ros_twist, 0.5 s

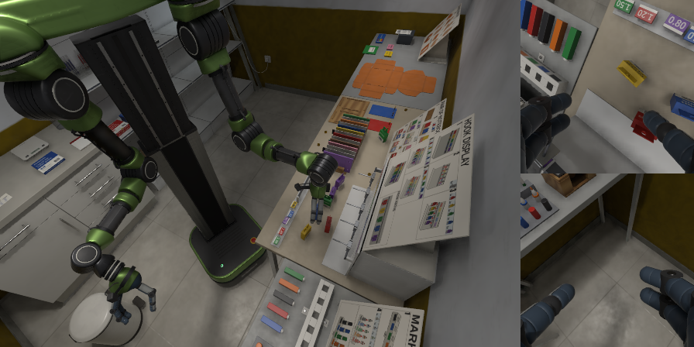R 430 -399 195, 60 -22 -77, -34 -94 0, 64, tips 0 -41 145, 12 40 146, -12 40 146. L 541 271 177, 26 -33 -91, -64 64 -42, 71, tips 0 45 145, 12 -43 146, -12 -44 147. Base. Camera 829 -101 996, -55 32 -77, 61 78 -12

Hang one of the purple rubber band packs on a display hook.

right_twist: {linear: {x: 0.000, y: 0.000, z: 0.000}, angular: {x: 0.00, y: 0.00, z: 0.00}}
right_gripper: {position: 0.064}
right_thumb: {thumb_x: 0.000, thumb_y: 0.000, thumb_z: 0.000}
right_index: {index_x: 0.000, index_y: 0.000, index_z: 0.000}
right_middle: {middle_x: 0.000, middle_y: 0.000, middle_z: 0.000}
left_twist: {linear: {x: -0.040, y: 0.086, z: -0.021}, angular: {x: -0.27, y: -0.05, z: 0.64}}
left_gripper: {position: 0.056}
left_thumb: {thumb_x: 0.000, thumb_y: -0.025, thumb_z: -0.002}
left_index: {index_x: 0.000, index_y: 0.013, index_z: -0.002}
left_middle: {middle_x: 0.000, middle_y: 0.011, middle_z: -0.002}
cmd_vel: {linear: {x: 0.000, y: 0.000}, angular: {z: 0.000}}
